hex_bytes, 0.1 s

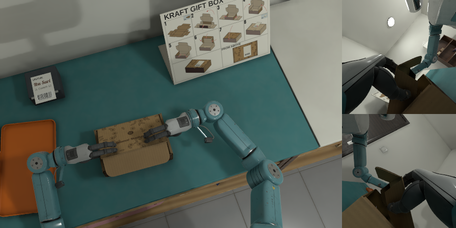R -60 1214 407, -82 53 -24, -46 -84 -29, 55, tips 15 12 125, 21 82 126, 4 80 125. L -209 1211 361, 81 52 27, -54 84 -2, 60, tips 15 -10 124, 21 -85 125, 4 -85 125. Base. Camera 1338, 0 93 38, 100 0 0

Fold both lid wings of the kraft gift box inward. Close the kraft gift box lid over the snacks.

8047AF76B8157F08179F880081F7F27F77EE7FF80080080080184177880B81B7E46467FD82D7FD8007E780080D7E6800800800800
